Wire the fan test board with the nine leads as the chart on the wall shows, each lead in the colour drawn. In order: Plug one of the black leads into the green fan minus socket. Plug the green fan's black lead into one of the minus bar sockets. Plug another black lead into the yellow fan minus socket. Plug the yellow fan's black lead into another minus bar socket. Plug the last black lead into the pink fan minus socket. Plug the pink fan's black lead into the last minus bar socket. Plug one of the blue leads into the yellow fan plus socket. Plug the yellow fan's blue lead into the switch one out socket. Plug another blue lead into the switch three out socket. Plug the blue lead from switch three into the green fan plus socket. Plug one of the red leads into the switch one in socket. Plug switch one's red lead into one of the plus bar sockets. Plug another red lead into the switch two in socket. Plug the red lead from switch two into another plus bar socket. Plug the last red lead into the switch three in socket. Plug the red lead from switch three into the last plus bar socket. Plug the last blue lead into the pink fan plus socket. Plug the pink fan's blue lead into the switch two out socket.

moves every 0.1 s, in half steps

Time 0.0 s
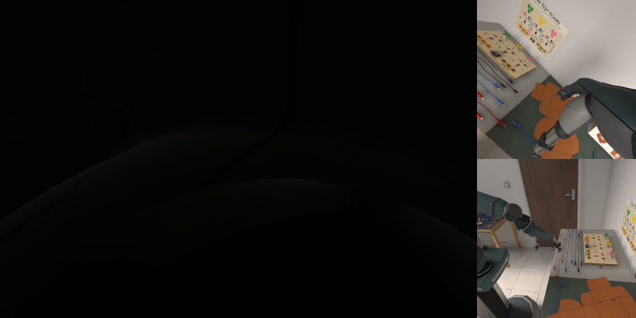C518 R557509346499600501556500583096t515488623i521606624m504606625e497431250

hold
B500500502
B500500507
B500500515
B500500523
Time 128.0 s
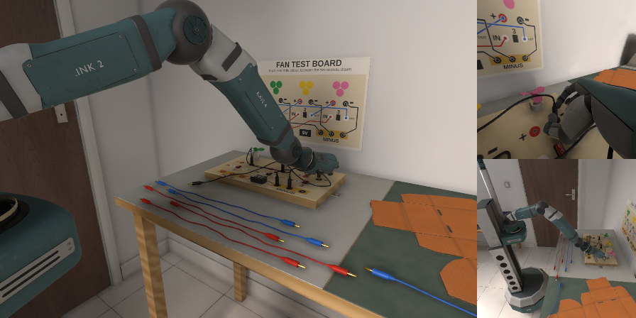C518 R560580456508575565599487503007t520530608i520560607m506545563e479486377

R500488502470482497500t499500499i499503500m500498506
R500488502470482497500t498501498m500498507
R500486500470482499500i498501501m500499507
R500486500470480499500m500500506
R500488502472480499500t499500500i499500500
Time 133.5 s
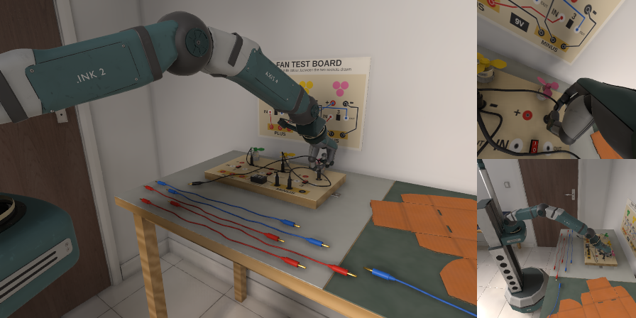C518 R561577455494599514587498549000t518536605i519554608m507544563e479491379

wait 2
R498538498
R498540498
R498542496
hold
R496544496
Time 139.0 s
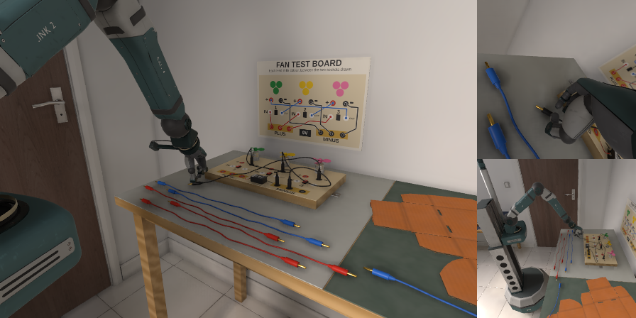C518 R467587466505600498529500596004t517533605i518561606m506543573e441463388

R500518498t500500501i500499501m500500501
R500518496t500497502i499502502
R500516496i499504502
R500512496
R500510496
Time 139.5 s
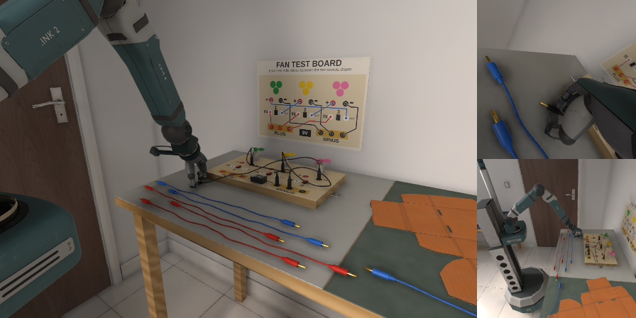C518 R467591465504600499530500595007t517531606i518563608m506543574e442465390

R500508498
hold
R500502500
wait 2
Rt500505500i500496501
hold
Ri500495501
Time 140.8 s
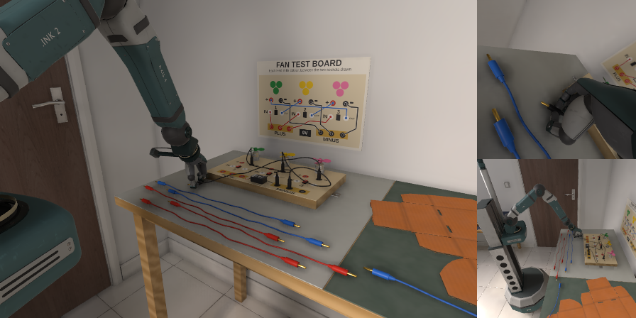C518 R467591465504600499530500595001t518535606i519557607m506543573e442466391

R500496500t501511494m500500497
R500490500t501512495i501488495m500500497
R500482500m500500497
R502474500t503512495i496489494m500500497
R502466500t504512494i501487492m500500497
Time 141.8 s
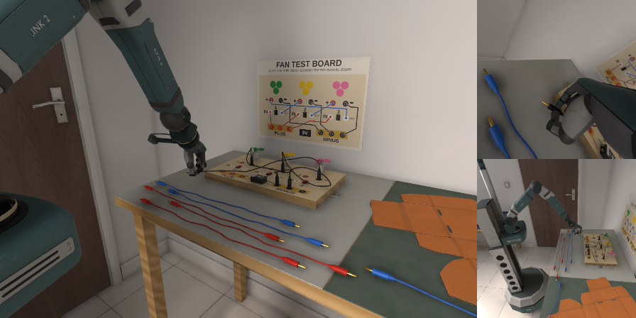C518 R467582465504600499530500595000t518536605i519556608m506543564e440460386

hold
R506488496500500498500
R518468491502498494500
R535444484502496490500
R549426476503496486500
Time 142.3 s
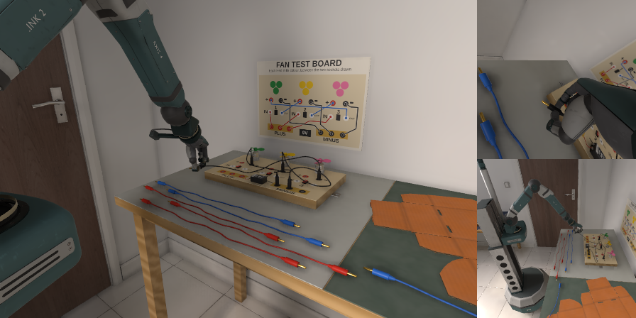C518 R471575463508600500529498596000t518536605i519556608m506544563e440456382

R561418471503496484500
R570422467503496482500
R578428463501498482500
R582434462501498482500
R584436460501500480500
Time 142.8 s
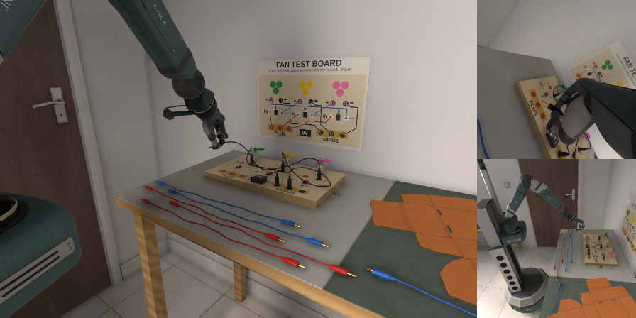C518 R489556454524597502525491596000t518536605i519556608m506544563e441446368

R584436460499500480500
R586436460499500480500
R586438460499500480500
R584438460497500478500
R584440458495500478500
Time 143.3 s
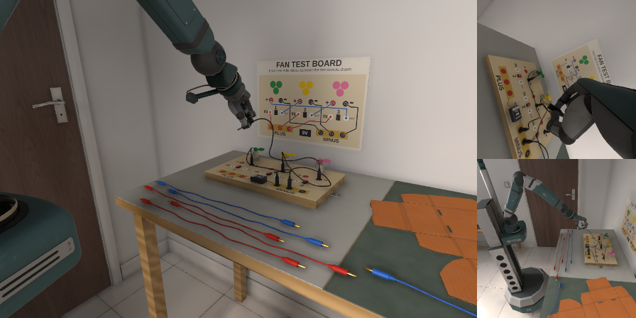C518 R511539444541591502523488596000t518536605i519556608m506544563e442441358

R588452458495498476500
R590472456493496470500
R586500458492492466500
R574530463490490464500
R563552469488490465500
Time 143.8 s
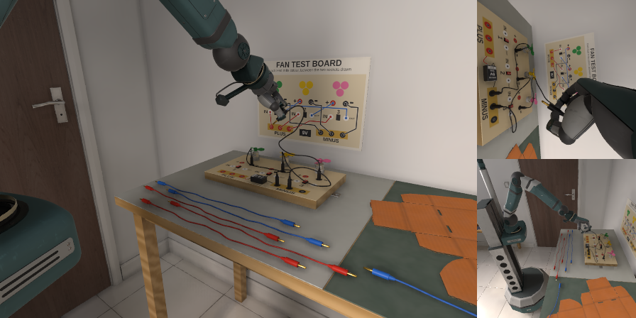C518 R533534434564577499515489598000t518536605i519556608m506544563e448442356

R557566472488488465500
R551574474488490465500
R547582476488490465500
R541588480489492470500t501512495i503487491m500501500
R529594485491494480500
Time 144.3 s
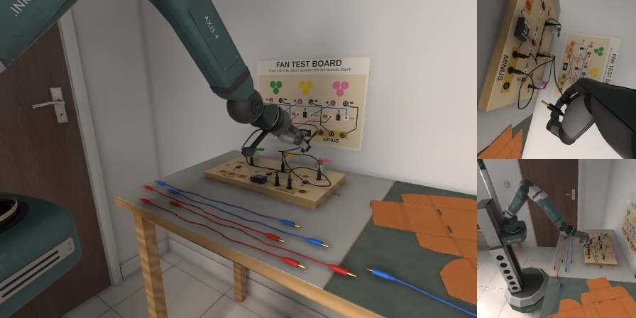C518 R547553428584555498504498600000t518536605i519556608m506545563e461454364

R516596491495498488500
R506592496
R502576508500498498500
R499550524500496500500
R499526534500496500500t502514492i503487492
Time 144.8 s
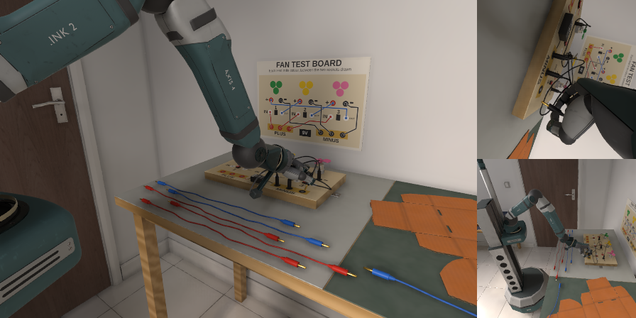C518 R550573428587550498502500600000t518536606i519555607m506545563e471468372

R497510534500496500500
R497502526500496500500
R497500514
R500500506
hold
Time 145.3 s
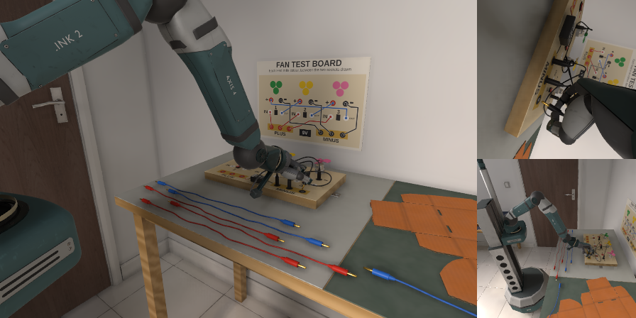C518 R549575434587550501499500600000t518536606i519556607m506545563e471471374

hold
hold
hold
R500504500
R502510500
R502510500
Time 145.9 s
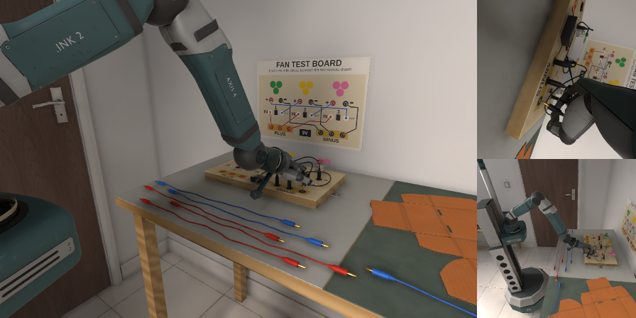C518 R549576435587550501499500600000t518536605i519556607m506545563e471471374

R502508500
R500508500
R500508500
R500506498
hold
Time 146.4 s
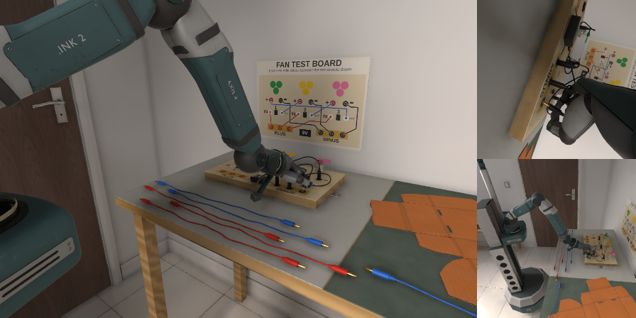C518 R549578435587550501499500600000t518536605i519556607m506545563e472473375

hold
hold
R496502500
R494502498
R492502498500500500500
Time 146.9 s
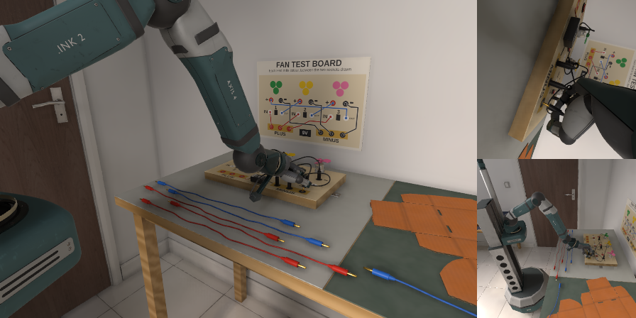C518 R549577434587550501499500600000t518536605i519556607m506545563e472472375

R492504498
R492504498
R490506498
R490506498500500500500
R490506498
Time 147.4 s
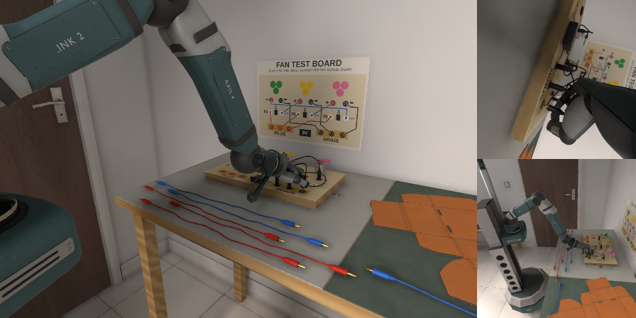C518 R547577434587550502499499600000t518536605i519556607m506545563e471472375

R490506498
R490506498
R494506498500502506500
R496510498500504510500
R498510500501504512500
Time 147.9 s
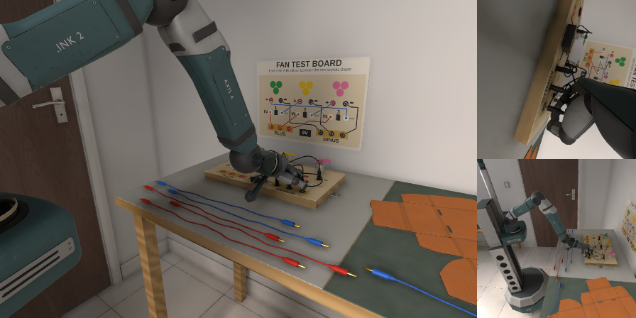C518 R546579434585553501500498600000t518536605i519556607m506545563e471471375

R498510500500504510500
R498508498500502506500
R498506498
hold
R500506498
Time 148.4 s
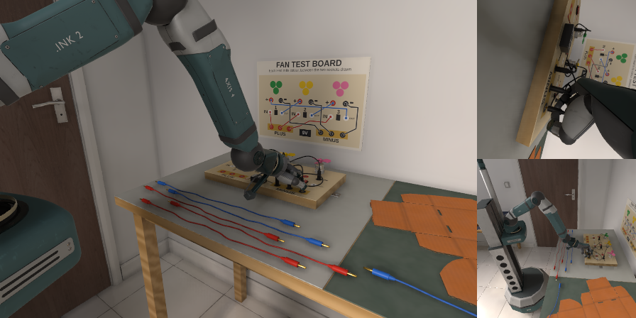C518 R546579434582557500502497600000t517536605i519556607m506545563e471471375

Rt502513493
R500502498t502509495i502491495m500499503
R498498500500500500500t501501500i500500499m500498507
R498496500502504506500t500495502i499506500m500500508
R498496500505506512500t500494502i499507500m500499508
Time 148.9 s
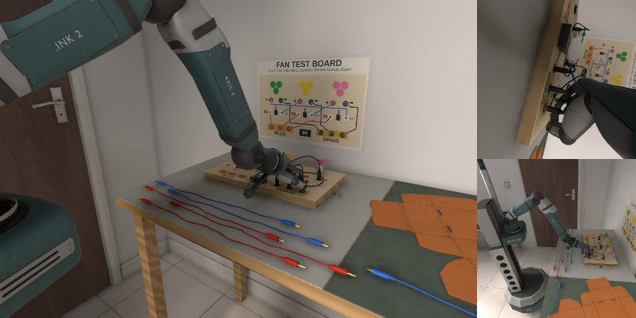C518 R546579434580560499504496600003t518534607i518559607m506544570e471471374

R500492500507510520500t500494502i499507500m500499504
R500492500509514526500t500498499m500499503
R500490500509518530500t500500499i500501500m500500502
R500490500509518530500i500499500m500501502
R500490500509518528500m500501502
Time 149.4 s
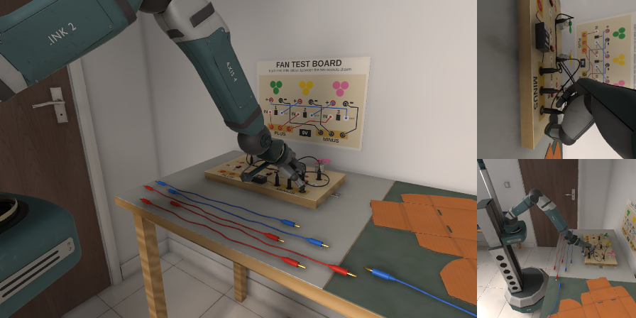C518 R545578434563578495519491598008t518531607i518564608m506543574e469467372

R500492500509520528500
R500492500509520528500
R500492500509522528500
R500492500509522528500
R500496500507522526500m499500500
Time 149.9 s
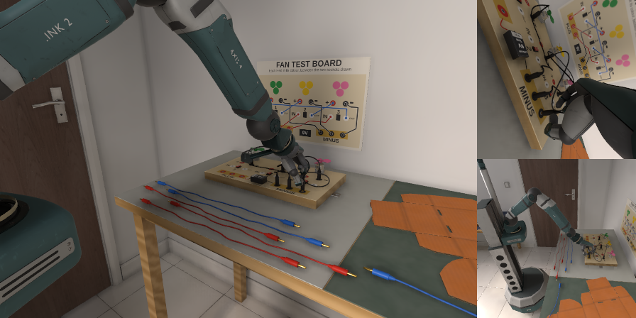C518 R544576433540591491540491591008t518531607i518564608m506544575e469465371

R502498502507524526500
R502498500507524526500
R504498500507524526500
R504500500505524524500
R502502500503520520500
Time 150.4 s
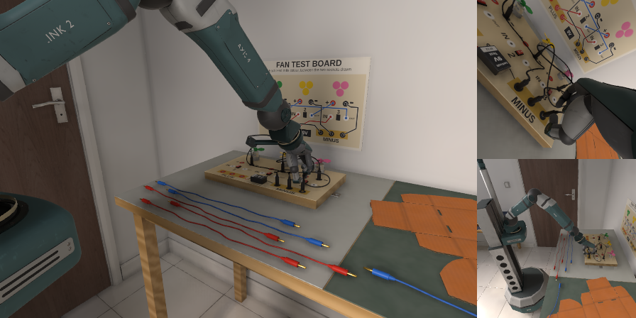C518 R544577433516598491560498580008t518531607i518564608m506543575e470466371

R500500500503514514500m500501500
R500498500502508506500
R500500500502504504500m501500500
hold
R500500500500500500500
hold
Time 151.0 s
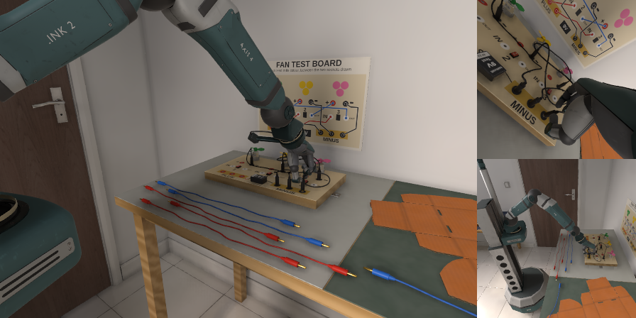C518 R544576433511599491564500577008t518531607i518564608m507544574e471467371

hold
Rt500505500i501495500
hold
Ri501495500
Ri500495500
Ri500495500
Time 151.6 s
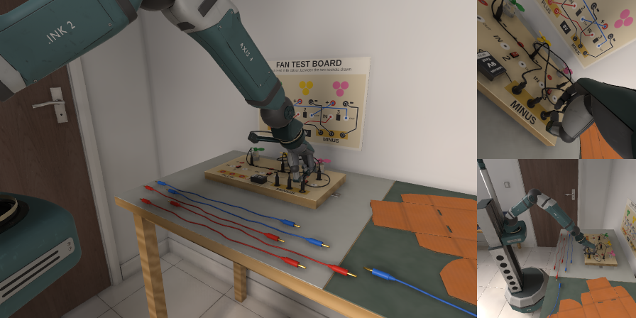C518 R544576433511599491564500577000t518536607i519558608m507544574e471467371

Rt500496500i500495500
Rt500498500i500499500
Rt500505497i501494497m500500499
Rt502515492i503487491m500500497
Rt503522486i505480485
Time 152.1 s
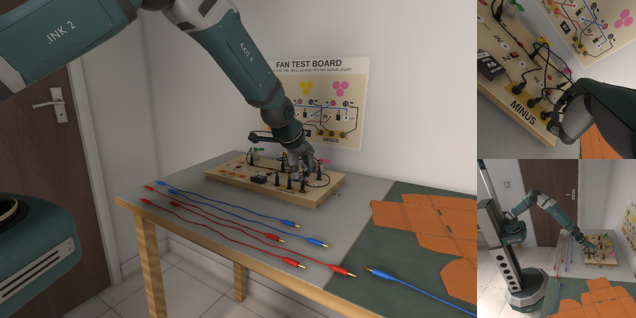C518 R544576433511599491564500577000t518536606i519554608m507543573e471467371

Rt503523485i505479483m500500497
Rm500500497
R500502500i505478482m500500497
Rt503523484m500500497
R502504500i505477482m500500497
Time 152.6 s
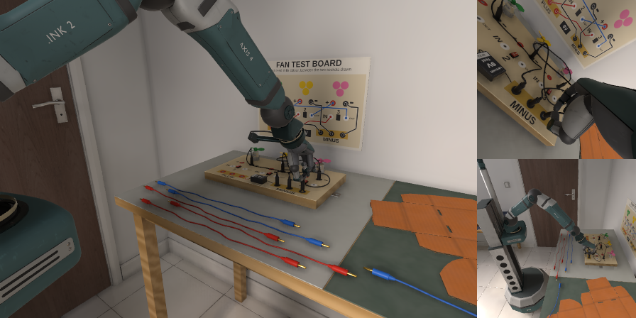C518 R544576433511599491564500577000t518537606i519554608m507544568e471467370

R500506500
R500508500m500500497
R498510500
R498514500
R498516500t503524483m500501498
